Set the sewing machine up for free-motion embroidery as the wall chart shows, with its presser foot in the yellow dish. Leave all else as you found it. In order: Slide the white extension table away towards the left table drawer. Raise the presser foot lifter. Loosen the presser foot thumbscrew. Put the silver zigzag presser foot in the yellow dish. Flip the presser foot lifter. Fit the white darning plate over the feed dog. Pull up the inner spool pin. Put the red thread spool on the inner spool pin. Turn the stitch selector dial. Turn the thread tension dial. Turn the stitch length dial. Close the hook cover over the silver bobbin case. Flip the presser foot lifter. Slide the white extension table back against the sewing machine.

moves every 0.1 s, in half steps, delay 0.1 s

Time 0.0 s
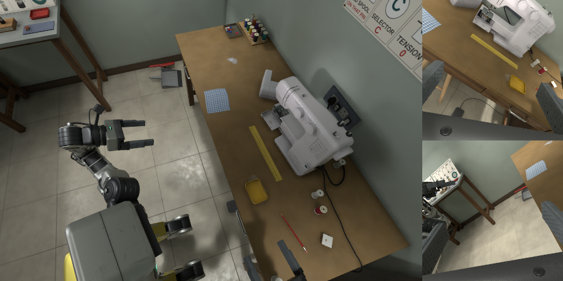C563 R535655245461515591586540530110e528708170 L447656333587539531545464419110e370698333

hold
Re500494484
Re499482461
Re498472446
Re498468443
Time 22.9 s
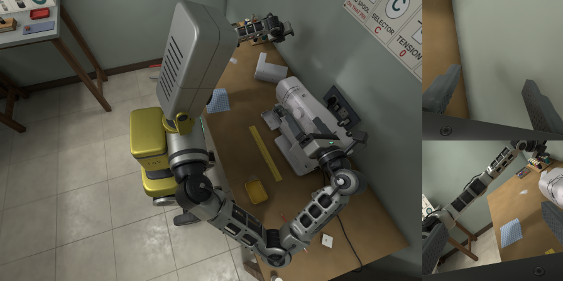C563 R569633334474515595590540518110e548676245 L604686501561561550574433491074e502665455

L541394464501514425500
L520400468514522434500
L502412471531528449500
L489428471548532463500
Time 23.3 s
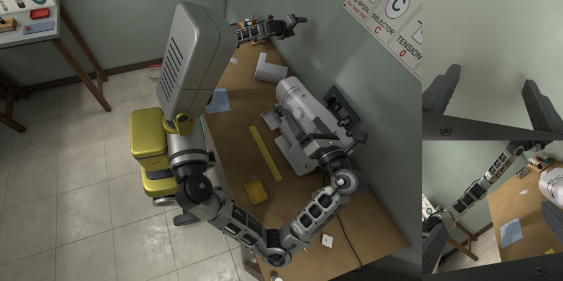C563 R569633334474515595590540518110e548677245 L613665494588520544528405486074e495670457

L479440465560534472500
L472456452566534477500
L467470437566536480500
L462484425565540486500
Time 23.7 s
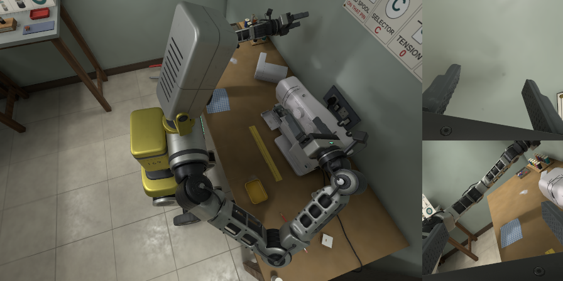C563 R569633334474515595590540518110e548677245 L609652486597485521499416445074e486673460

L455500417565542491500
L450516410563544494500e461498508
L447532410559544497500e469500506
L443544415555546501500e468496505
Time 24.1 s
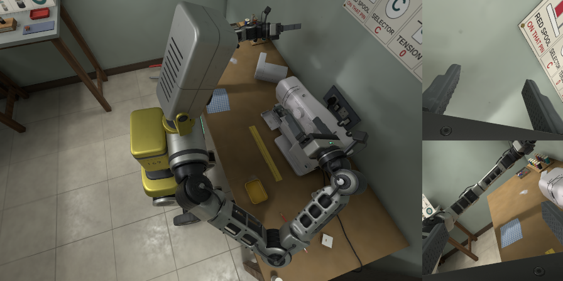C563 R569633334474515595590540518110e548677245 L600651468595476482472451417074e477673462

L437552421551544504500e469492506
L435560429547544506500e472490505
L433562439543542509500e477490503
L435560449538538510500e482490504
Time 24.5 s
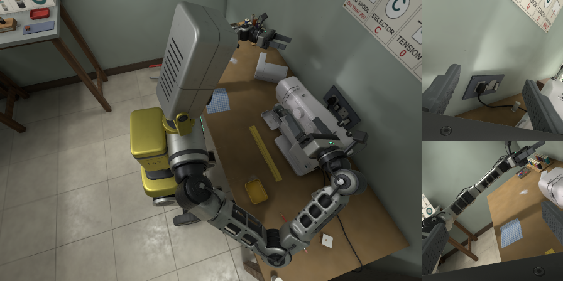C563 R569633334474515595590540518110e548677245 L587662451584493446446482418074e471672463

L436556459534534510500e482490504
L443552467528532511500e487492502
L449544476524528511500e490492501
L456536484518522508500e490492501
